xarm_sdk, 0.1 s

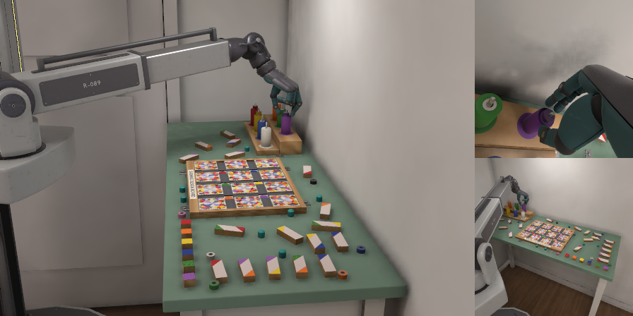R 688 500 118, 0 0 -100, 99 -11 0, 28, tips 15 26 122, 24 69 123, 7 69 123, -9 31 78, -18 32 70. Base. Camera 814 -1173 557, -16 93 -34, 99 17 0
arm.set_servo_cartesian([688.0, 499.7, 118.2, 179.9, 0.1, 83.7])
arm.set_gripper_position(260)
arm.move_thumb(14.8, 25.7, 122.3)
arm.move_index(23.7, 69.3, 123.4)
arm.move_middle(6.5, 69.1, 123.0)
arm.move_ring(-9.0, 31.3, 78.2)
arm.move_little(-18.1, 32.2, 69.6)
base.move(0.0, 0.0, 0.0)

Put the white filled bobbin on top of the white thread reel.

arm.set_servo_cartesian([688.3, 499.7, 123.5, 179.9, 0.1, 83.7])
arm.set_gripper_position(263)
arm.move_thumb(15.0, 25.4, 122.2)
arm.move_index(23.7, 69.3, 123.1)
arm.move_middle(6.5, 68.6, 123.0)
arm.move_ring(-9.0, 31.2, 77.7)
arm.move_little(-17.9, 32.1, 70.7)
base.move(-0.1, 0.0, 0.0)
